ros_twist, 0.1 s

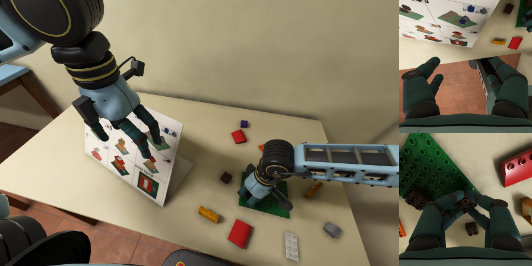R 362 -98 34, -1 2 -100, -74 67 2, 2, tips 19 -9 130, 19 10 130, -19 11 131, -19 -13 130. L 302 210 311, 0 0 -100, -17 -99 0, 89, tips 19 53 131, 19 -52 131, -19 -52 131, -19 52 131. Base. Head 14 49. Camera 129 19 568, 64 16 -75, 24 -97 0

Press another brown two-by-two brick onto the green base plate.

right_twist: {linear: {x: -0.007, y: -0.006, z: -0.013}, angular: {x: 0.00, y: 0.00, z: 0.00}}
right_gripper: {position: 0.000}
right_thumb: {thumb_x: 0.000, thumb_y: 0.000, thumb_z: 0.000}
right_index: {index_x: 0.000, index_y: 0.000, index_z: 0.000}
right_middle: {middle_x: 0.000, middle_y: 0.000, middle_z: 0.000}
right_ring: {ring_x: 0.000, ring_y: 0.000, ring_z: 0.000}
left_twist: {linear: {x: 0.000, y: 0.000, z: 0.000}, angular: {x: 0.00, y: 0.00, z: 0.00}}
left_gripper: {position: 0.089}
left_thumb: {thumb_x: 0.000, thumb_y: 0.000, thumb_z: 0.000}
left_index: {index_x: 0.000, index_y: 0.000, index_z: 0.000}
left_middle: {middle_x: 0.000, middle_y: 0.000, middle_z: 0.000}
left_ring: {ring_x: 0.000, ring_y: 0.000, ring_z: 0.000}
cmd_vel: {linear: {x: 0.000, y: 0.000}, angular: {z: 0.00}}
head: {pan: 0.00, tilt: 0.00}
